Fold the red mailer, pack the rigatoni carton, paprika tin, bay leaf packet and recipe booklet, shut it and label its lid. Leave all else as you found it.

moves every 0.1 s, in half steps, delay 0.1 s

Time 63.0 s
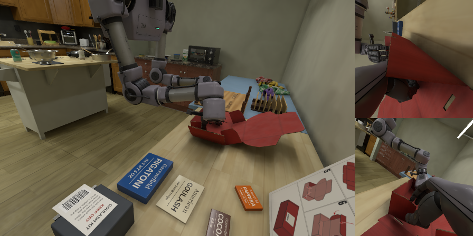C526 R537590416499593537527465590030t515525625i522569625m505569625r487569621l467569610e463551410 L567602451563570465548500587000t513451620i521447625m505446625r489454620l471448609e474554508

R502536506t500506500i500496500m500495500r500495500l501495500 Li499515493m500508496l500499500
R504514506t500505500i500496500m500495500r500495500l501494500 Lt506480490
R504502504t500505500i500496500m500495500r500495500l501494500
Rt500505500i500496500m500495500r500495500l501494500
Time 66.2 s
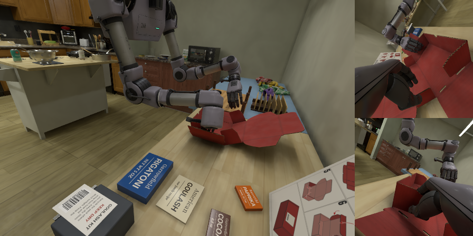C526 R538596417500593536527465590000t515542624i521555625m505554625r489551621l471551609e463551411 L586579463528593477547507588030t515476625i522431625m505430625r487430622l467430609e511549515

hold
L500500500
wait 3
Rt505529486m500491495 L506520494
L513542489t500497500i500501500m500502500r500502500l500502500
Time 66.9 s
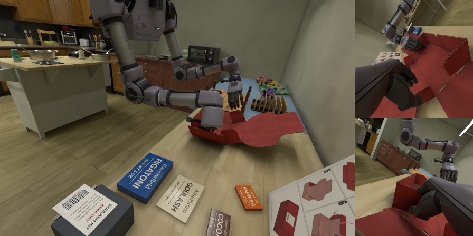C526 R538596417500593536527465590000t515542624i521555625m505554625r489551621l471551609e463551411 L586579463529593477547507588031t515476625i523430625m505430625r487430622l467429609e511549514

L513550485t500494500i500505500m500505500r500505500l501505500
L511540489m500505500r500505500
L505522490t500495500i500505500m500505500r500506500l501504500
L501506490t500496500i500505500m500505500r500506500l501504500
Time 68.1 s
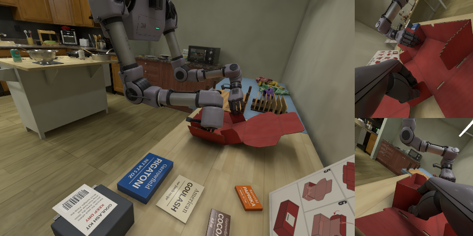C526 R538596417500593536527465590000t515542624i521555625m505554625r489551621l471551609e463551411 L588589459529593477547507588001t515462625i521446626m505447626r489447623l470444609e511549510

R494494468487496507500 L484500471498496500500t503475489i499510495m500505496r500504498
R489496455483496509500 L479500460498494500500t504469485i499514494m500508496r500505498
R488498451479494509500 L475500456500492500500t504471486
R488500451479494509500 L475500458500492500500i499515493
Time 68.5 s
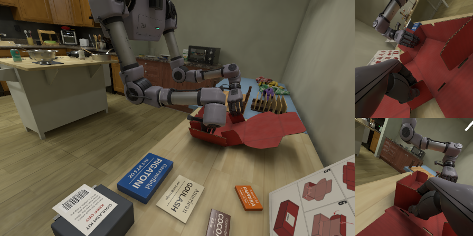C526 R536595410495596527526475593000t515542624i521556625m505553625r489550621l471551609e465551409 L585588453530593477545507589000t515460624i521447625m505447625r489447622l471450609e506550503

R491500461483494507500 L480500468r500506497
R494500473490496505500 L488498477500496500500
R497500488494498504500t504528487i499485494r500497499 L493498487
hold
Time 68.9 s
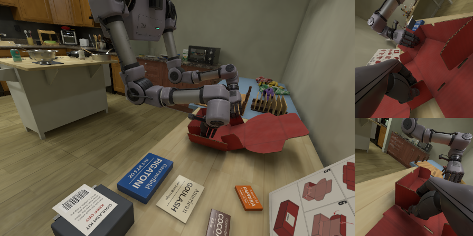C526 R534595402490598517523486596000t515542624i521555625m505553625r489549620l471551609e466550407 L581588447531593479541507591000t515460624i521447625m505447625r489448622l471450609e502550498

hold
hold
hold
R502502504 L491504509493500487500
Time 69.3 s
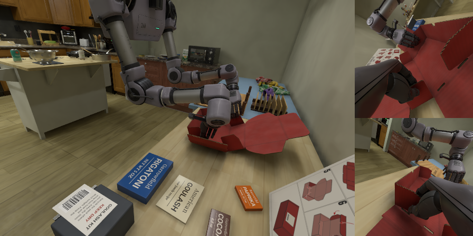C526 R534595402490598516523487596000t515542624i521555625m505553625r489549621l471551609e466550407 L581588447531593479541507591000t515460624i521447625m505447625r489448622l471450609e502550498

R503504508 L483508517486500473500
R503506508 L472512520485500463500
R504506502t504529485 L471510514483500461500
R504506496 L473510508483502463500
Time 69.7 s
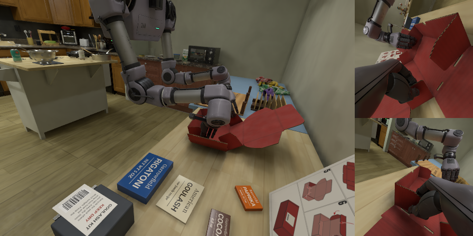C526 R535596403489598516523487596000t515542624i521555625m505553625r489550621l471551609e467550408 L578590450551581470543506590000t515460624i521447625m505447625r489447622l471450609e489553505

R506508498 L473514510485502465500
R506508498 L475516512494502477500
R504510498 L473516510499502490500
R504512496498500500500 L475518508502504498500
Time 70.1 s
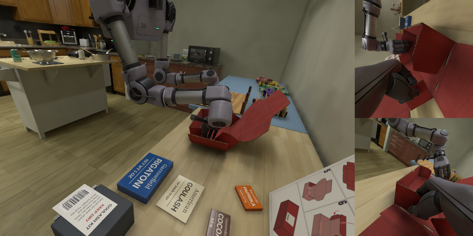C526 R536597403489598516523487596000t515542624i521555625m505553625r489550621l471551609e468549407 L574591451563569465545504589000t515460624i521447625m505448625r489448621l471450609e480554509

R504514498t503528486r500496498 L473522508504504500500
R504514498 L475526508506504500500
R502512498 L478530504506504500500t506472486m500508496r500503499
R502512498 L484536503
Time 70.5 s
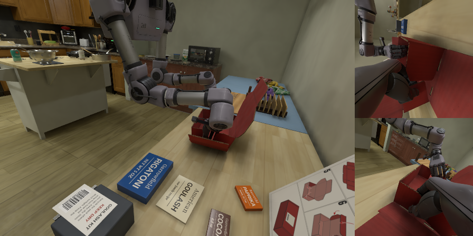C526 R537599402489598516523487597000t515542624i521555625m505554625r489550621l471551609e469549407 L570595453564568465547501588000t514459624i521446625m505448625r489450621l471450609e475554510

R502512498 L490542503
R500510498 L496540502t505474488i498519492
L500536500t504474487i499518492m500508496
L500536502504500504500
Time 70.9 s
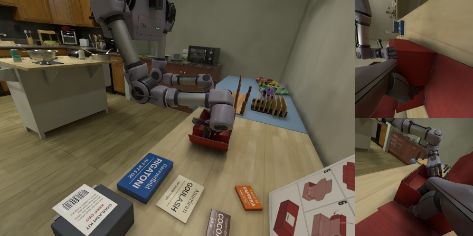C526 R537600402489598516523487597000t515543624i521555625m505554625r489549621l471551609e470548407 L568599453565568465548500588000t514457623i521444626m505447625r489450621l471450609e474554510

hold
hold
L498532500
Lt505478490i499518493m500508496
Rt502527487i499485493m500490495 Lt504482492i499516494m500507497r500502499
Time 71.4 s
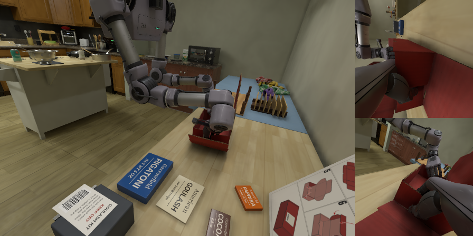C526 R537600402489598516523487597000t515543624i521555625m505554625r489549621l471551609e470548407 L568599453565567465547501588000t513456622i521443626m505446625r489449621l471450609e474554511

Lt504485494i499514495m500506497
Lt504487495i499513495
L500532500t504488496m500506498r500501500
L498528502t504489496i499512496m500505498
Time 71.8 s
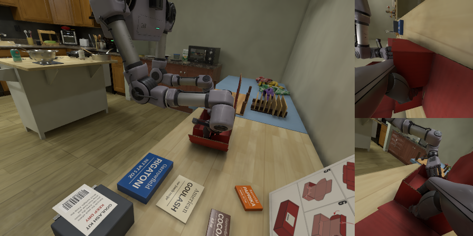C526 R537600402489598516523487597000t515543624i521555625m505554625r489549621l471551609e470549407 L568600453564568465547500588000t513457622i521442626m505446625r489449621l471450609e474554510

Li499511496
Lt503489496
Lt503490497
L498524500t504487496i499512496r500502499
Rt503529486i499484493m500489494 L500520500498502496500t505477489i499517493m500508496r500503499
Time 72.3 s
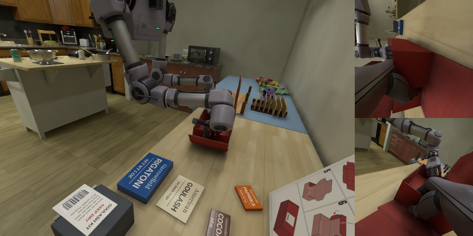C526 R537600402489598516523487597000t515543624i521555625m505554625r489549621l471551609e470549407 L568601453563569466547500588000t513458623i521443626m505447625r489449621l471450609e474554510

L500516500497502492500t506471485i498520491m500509495r500504498
L502512500497500490500
Rt502522490i499487495m500492496r500497499 L502510500497500488500
Rt500508497i500496498m500497498r500499500 L502510500497502488500
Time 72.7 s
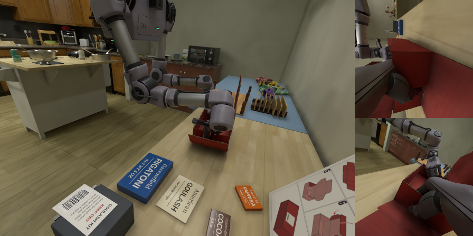C526 R537600402489598516523487597000t515543624i521555625m505554625r489549621l471551609e470549407 L569601453565568465547500588000t514457622i521443626m505447625r489450621l471450609e474554510

R498500500t500499500i500500499m500501500r500501500
R498494500i500501500l500501500 L502512500
R498482500
R498450500500502498500t500501500l500501500
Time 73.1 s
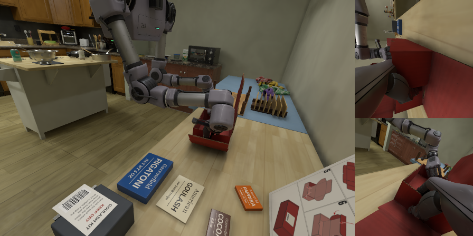C526 R537600402489598515523488597001t515540624i521557625m505555626r489551621l471551609e470549407 L569600453566566465547499588000t514457622i521443626m505447625r489450621l471450609e473554510

R500420496502504494500t500499500i500501500m500502500r500502500l499503500
R501406486507510488500t500493499i501506500m500506500r499506500l499505500
R502410478513514481500t500497499i500502500m500501500l499504500
R496420468516516479500t500495500i500504500m500502500r499507500l499505500
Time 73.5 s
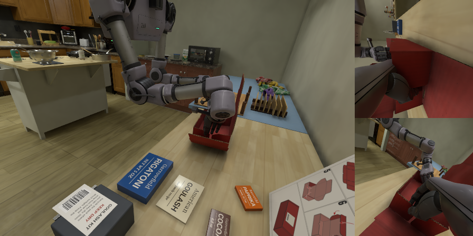C526 R538586401494598517526485595006t515538624i522559625m505558626r489553621l470555609e467549405 L569600453566566465547499588000t514457622i521443626m505447625r489450621l471450609e473554510

R491430457517516481500t500494500i500505500m500504499r499508500l499506500
R481448436517510485500t500491500i501509500m500509499r499510500l498511500
R474466420517504489500t500490500i501510500m500510500r499510500l498508500
R469480407517502493500t500489500i501511500m500511500r499510500l498509500
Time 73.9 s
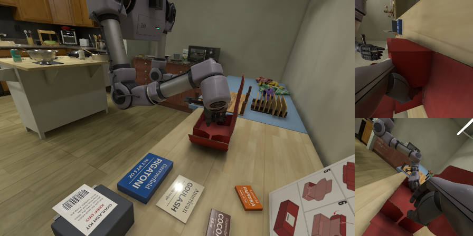C526 R536571393509596527532472590019t515530624i522566625m505563625r488564621l469563609e457550389 L569600453567566465547499588000t514457622i521443626m505447625r489450621l471450609e473554510

R468494411516502495500t500489500i501511500m500511500r499511500l498511500
R478528438514500495500t500489500i501510500m500510500r499510500l498512500
R488558467512500497500i501506500
R500558504i500501500l499504500
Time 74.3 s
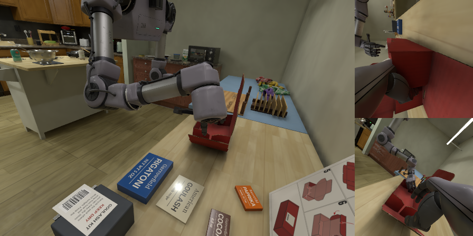C526 R531572376514592538531460586050t515515624i524582625m505578625r486579621l465578610e447543369 L569600453567566465547499588000t514457622i521443626m505447625r489450621l471450609e473554510

R508540525502500498500
R510520525i500498500
R505510514
hold
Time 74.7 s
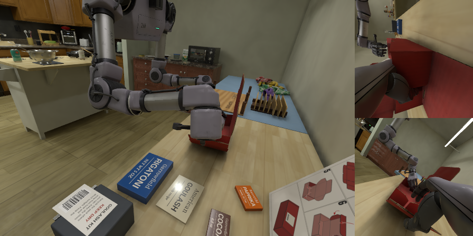C526 R532579379514590540530457585053t515513624i524581625m505580625r486580621l465581610e449545373 L569600453567566465547499588000t514457622i521443626m505447625r489450621l471450609e473554510

R500502502
hold
hold
R505486518498502502500 L504512500495502490500
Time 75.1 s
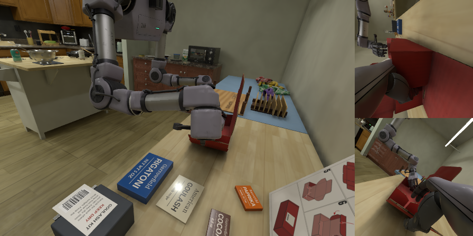C526 R532580379514591540530458585053t515513624i524581625m505580625r486580621l465581610e449545374 L569600453567566465547499588000t514457622i521443626m505447625r489450621l471450609e473554510

R511474537496502502500 L504512500493502485500
R516466551496500502500 L504512502
R518464553496500502500
R520464558
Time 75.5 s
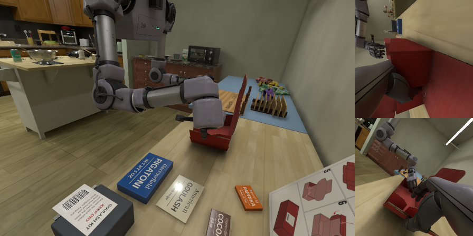C526 R534575385514592538531460586053t515513624i524581625m505580625r486580621l465581610e450547378 L569600453568564464547499588000t515456622i521443626m505447625r489450621l471450609e473554511

R522468562498500502500
R523476564
R524480562498500500500
R522488560t501501500
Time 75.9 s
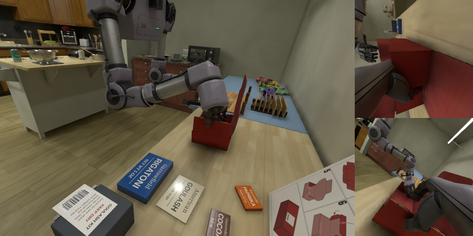C526 R538569398513592536532462587053t515512624i524581625m505580625r486580621l465581610e456550390 L569600453568564464547499588000t515456622i521443626m505447625r489450621l471450609e473554511

R520492556
R515496541
R507498521t500502501
R502500506
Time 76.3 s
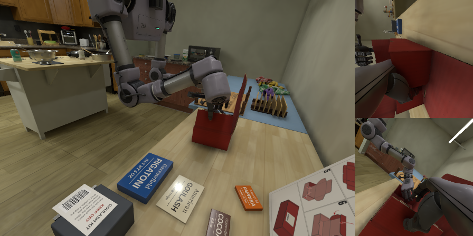C526 R542567408513593535532462587053t515512624i524581625m505580625r486580621l465581610e461551402 L569600453568564464547499588000t515456622i521443626m505447625r489450621l471450609e473554511

hold
Rt500503500
hold
R502502504
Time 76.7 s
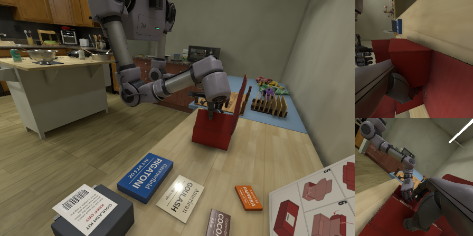C526 R543567409513593535532463587053t515512625i524581625m505580625r486580621l465581610e462551403 L569600453568564464547499588000t515456622i521443626m505447625r489450621l471450609e473554511

R510510527t500503499
R518522549
R520538558
R516552549t500504500
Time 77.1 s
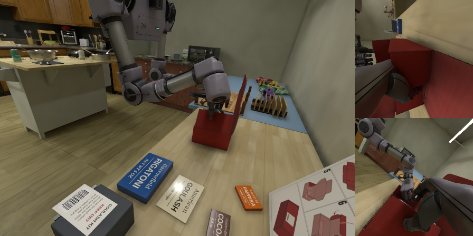C526 R544569414513593535532463587053t515512624i524581625m505580625r486580621l465581610e464551409 L569600453568564464547499588000t515456622i521443626m505447625r489450621l471450609e473554511

R510562533 L502514500
R505562518
R501544508
R500524504
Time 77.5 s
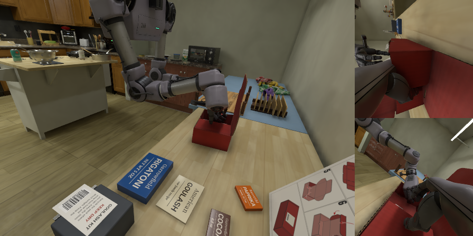C526 R547580421513593535532463587051t515515624i524581625m505580625r486580621l465581610e465550417 L569600453568564465547499588000t515456622i521443626m505447625r489450621l471450609e473554511

R500510502
Rt500499500
hold
Rt500498500
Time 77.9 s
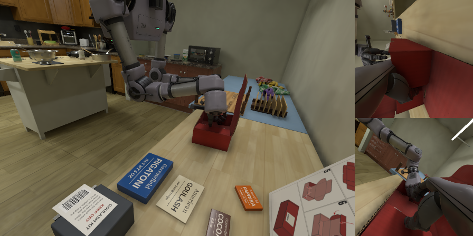C526 R547583421513593535532463587049t515516624i524581625m505580625r486580621l465581610e465551417 L569600453568564465547499588000t515456622i521443626m505447625r489450621l471450609e473554511

R498494498t500497500
R493458483504500498500
R487422465508500499500t500495500m500501500r500501500l500501500 Ll500502499
R478416440510500497500t500494500i500502500m500503500r500503500l500502500
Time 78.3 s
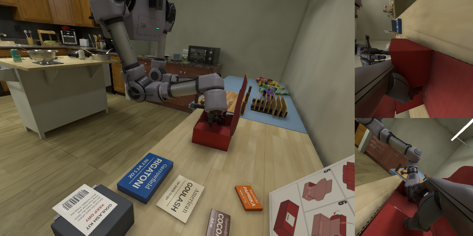C526 R547580420513592536532462587050t515515624i524581625m505580625r486580621l465581610e464551415 L569600453568564465547498588000t515456622i521443626m505447625r489449621l471450609e473554510

R470432420512500495500i500501500m500502500r500502500l500501500
R465462405511498491500t500495500i500503500m500503500r500503500l500502500
R462482395507498486500t500499500
R462502391503500484500l500502500
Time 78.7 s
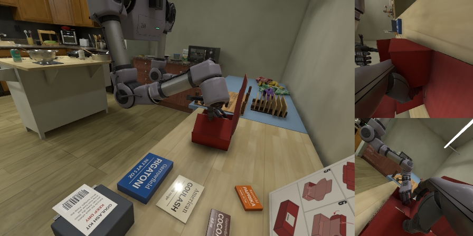C526 R541566405517589542530455584059t515509624i524582625m505583625r486583621l464583610e457551394 L569600453568564464547499588000t515456622i521443626m505447625r489450621l471451609e473554511

R462514389501500482500
R466528393499498480500
R468540395495498480500
R473558410493496479500
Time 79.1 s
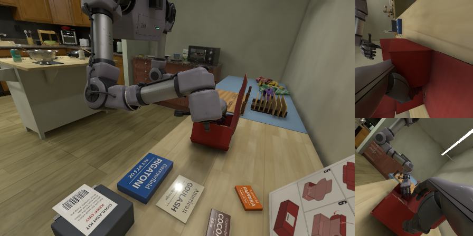C526 R534568383528586543523451584060t515509624i524584625m505584625r486584621l464585610e445544371 L569600453568564464547499588000t515456622i521443626m505447625r489450621l471451609e473554511

R481570432493496481500
R501566490
R519554545
R532524587
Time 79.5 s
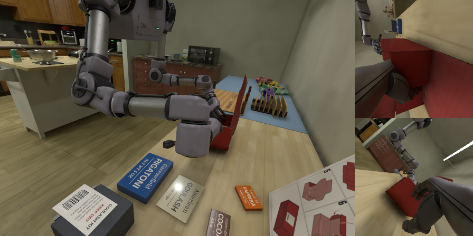C526 R531580369537584541515451586060t515509624i524584625m505584625r486584621l464585610e443541366 L569600452568564464547499588000t515456622i521443626m505447625r489450621l471451609e473554511

R537494601
R540482607
R542492607t500503500i500498500m500499500r500498500l500499500
R543518595t500504500r500497500l501497500
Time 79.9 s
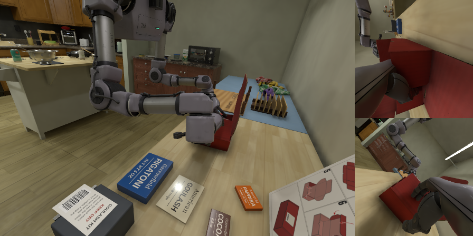C526 R538582388537584540516452586060t515509624i524584625m505584625r486584621l464585610e447548381 L569600453569564465547499588000t515456622i521443626m505447625r489450621l471451609e473554511

R539540573496502500500t501513499i500494500m500497500
R527544544484504505500t501521497i499490499m500494499
R515534519473508510500t500498500i500501500m500499500
R506520506477506508500t500492501
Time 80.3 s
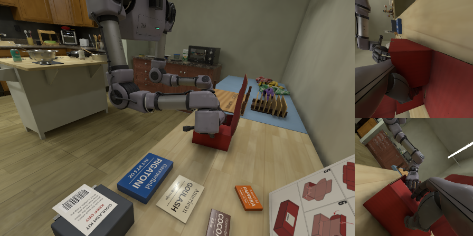C526 R546588403536586536517456588045t515519623i523578625m505581625r486581621l465582610e455552398 L569600453569564465547498588000t515457622i521443626m505447625r489450621l471451609e473554511

Rt500490502i500505501m500502501 L500514502497502492500
Rt500496501
hold
Rt500501500
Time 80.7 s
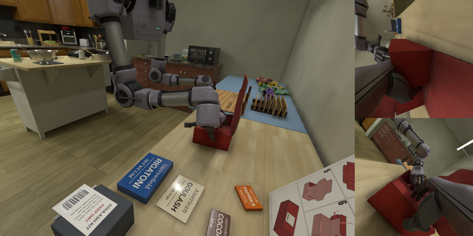C526 R547590404534590527521465591056t515511625i524583626m505582625r486581621l465582610e457552403 L569600453569563465547498588000t515456622i521443626m505447625r489450621l471451609e473554511

R500504500494502500500t500502500i500501500m500497500r500497500l500498500
R502510502482504499500i500499500m500499500r500496500l501496500
R504514506474506500500t500507499i500496499m500498499r500496500l501496500
R502516504470506498500i500495500
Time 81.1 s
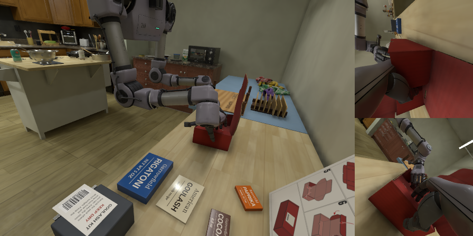C526 R547591403535591521522470593054t515512625i524584626m505580625r486579621l465580610e457553405 L569600453569563465547498588000t515456622i521443626m505447625r489450621l471451609e473554511

R500516502470506494500t500507499i500495500m500498500r500497500l501497500
R498514500471508492500i500494500m500497500r500496500l501496500
R496514500473508488500t500504500m500497500r500496500l501496500
R494514498477508482500t500503500i500495500m500497500r500497500
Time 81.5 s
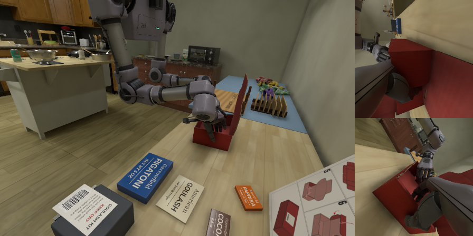C526 R547594403538592502526488596044t515520624i523579625m505578625r487575621l466575610e456553417 L569600453569563465547498588000t515456622i521443626m505447625r489450621l471451609e473554510

R494514496482506479500t500503500i500495500m500497500r500497500l501497500
R494512496486504479500t500503500i500495500m500497500r500497500
R494512494487502479500t500503500i500495500m500497500r500497500l501497500
R494510494488502477500t500503500i500495500m500497500r500497500l501497500
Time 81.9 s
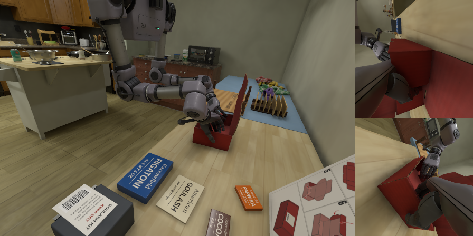C526 R547596402550586488529497596036t515524624i523576625m505574625r487571621l467571610e450553424 L570600453569563465547498588000t515456622i521443626m505447625r489450621l471451609e473554510

R495510492489498479500t500503499i500495499m500497500
R493508487493494481500t500505499i500494499m500497500r500497500l501497500
R495504486501490484500t500505499i500494500m500497500
R497502488511486489500t501505499i499494500
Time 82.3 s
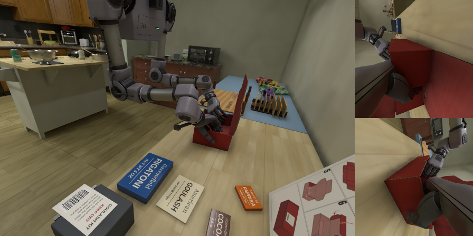C526 R546597401562577483527499596028t515528623i523573625m505570625r487567621l468568610e443554424 L570600453569563465547498588000t515456622i521443626m505447625r489450621l471451609e473554510

R499502490515484493500t501505499i499492499m500497499r500498500l500499500
R499502492514484495500t501506499i499490498m500495499l500498500
R498500494514486495500t500506499i499489498r500498500
R499498492512490497500t500506499i499489498m500495499r500498500l500498500
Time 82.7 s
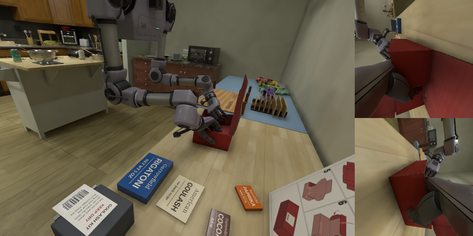C526 R546597400568573498516488598020t516535622i523571625m505568625r488565621l468565610e441555412 L570600453569563465547498588000t515456622i521443626m505447625r489450621l471451609e473554510

R498498494t500507498i499489498m500495499r500498500l500498500
R498500498494504502500t500508497i499487497m500494498r500498500l500498500
R498500500488510503500t501509497i499486497m500493498l500498500
Rt501510497
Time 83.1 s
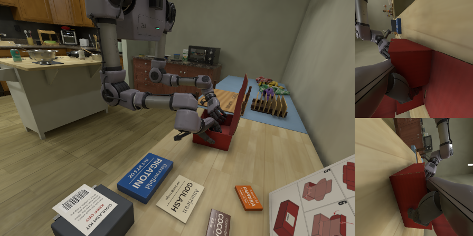C526 R546597400568573501514486598018t516536622i523571626m505567625r488563621l469563610e441555410 L570600453569563465547498588000t515456622i521443626m505447625r489450621l471451609e473554510

Rt501512496i499486496r500498500
Rt501514495i499486496m500494498
Rt501514495i499485496m500493498r500498499
R500500496498502502500t501509497i499491498m500496499r500499499
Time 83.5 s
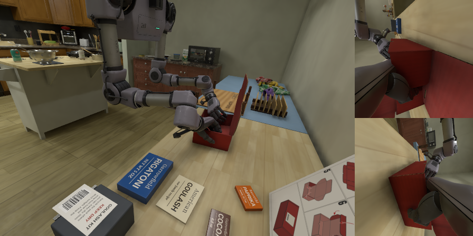C526 R546597400568573496518489598018t516536622i523570626m505566625r488562622l469562610e441555414 L570600453569563465547498588000t515456622i521443626m505447625r489450621l471451609e473554510

R500500498492506503500t500501500i500499500m500499500r500501500
R500502500488512503500t500499500i500501500m500501500l500501500
R500502500486514503500r500501500
R502502500488512505500t500505499i499492498m500496499r500499500
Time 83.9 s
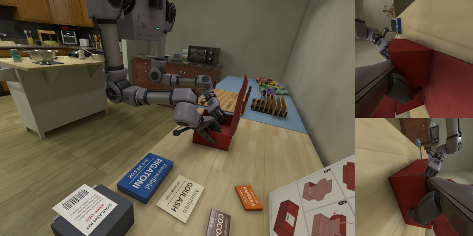C526 R546597400566574488523495597021t516535623i523573626m505568626r488563621l469563610e441554418 L570600453569563465547498588000t515456622i521443626m505447625r489450621l471451609e473554510

R502502500490508503500t502519493i499484496m500491497r500497499
R500500498496504502500t503531486i498477494m500488496r500496499
R498500496502498500500t504531484i498478493r500496499
R498500494508492499500
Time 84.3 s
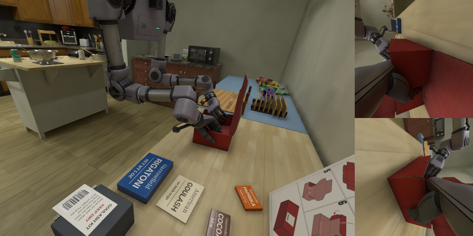C526 R546597400565574483526499596017t516537622i523570625m505567625r488562621l469563610e442554423 L570600453569563465547498588000t515456622i521443626m505447625r489450621l471451609e473554510

R498500494512488497500m500489496r500496499
R498502494516484495500t504529485
R498502496516484495500r500495498
R500498498514488497500
